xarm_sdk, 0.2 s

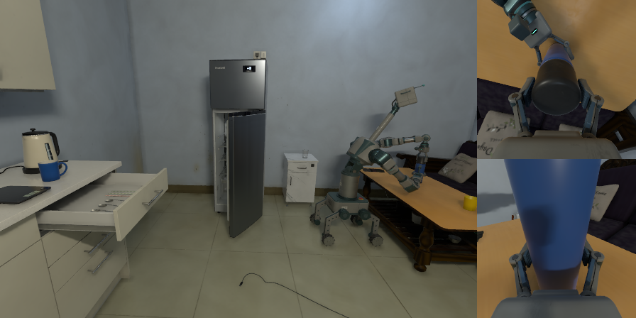R 751 136 92, 65 76 -1, 76 -65 2, 72. L 742 125 230, 0 -2 -100, -21 98 -2, 73. Base. Camera -1040 -2142 834, 0 97 -26, 100 0 0
right.set_servo_cartesian([751.4, 136.1, 91.6, 127.3, -88.9, 102.5])
right.set_gripper_position(641)
left.set_servo_cartesian([741.8, 125.3, 229.9, -179.0, -0.3, -167.8])
left.set_gripper_position(642)
base.move(0.0, 0.0, 0.0)

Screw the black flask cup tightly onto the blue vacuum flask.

right.set_servo_cartesian([751.2, 135.7, 92.2, 147.9, -89.3, 82.0])
right.set_gripper_position(555)
left.set_servo_cartesian([741.2, 125.7, 229.3, -179.5, 0.0, -180.4])
left.set_gripper_position(559)
base.move(0.0, 0.1, 0.0)
